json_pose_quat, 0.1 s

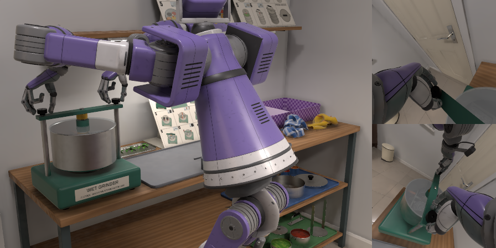R 470 -20 314, 0 -1 -100, 38 92 -1, 37, tips 15 21 124, 24 72 125, 6 73 125, -10 40 66. L 528 241 313, 1 -1 -100, -63 -77 0, 37, tips 15 -21 125, 23 -73 125, 6 -73 125, -10 -40 66. Base. Camera -653 978 610, 60 -76 -26, -78 -62 0
{"right": {"position": [0.470, -0.020, 0.314], "rotation": [0.001, 0.196, 0.981, -0.003], "gripper": 0.037, "thumb": [0.015, 0.021, 0.124], "index": [0.024, 0.072, 0.125], "middle": [0.006, 0.073, 0.125], "ring": [-0.010, 0.040, 0.066]}, "left": {"position": [0.528, 0.241, 0.313], "rotation": [0.002, 0.942, -0.336, 0.004], "gripper": 0.037, "thumb": [0.015, -0.021, 0.125], "index": [0.023, -0.073, 0.125], "middle": [0.006, -0.073, 0.125], "ring": [-0.010, -0.040, 0.066]}, "base": [0.000, 0.000, 0.000]}

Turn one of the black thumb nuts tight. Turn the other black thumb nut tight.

{"right": {"position": [0.470, -0.021, 0.313], "rotation": [0.002, -0.013, 1.000, -0.004], "thumb": [0.015, 0.020, 0.124], "ring": [-0.010, 0.041, 0.065]}, "left": {"rotation": [0.002, 0.991, -0.137, -0.002], "thumb": [0.015, -0.020, 0.125], "middle": [0.007, -0.073, 0.125]}}
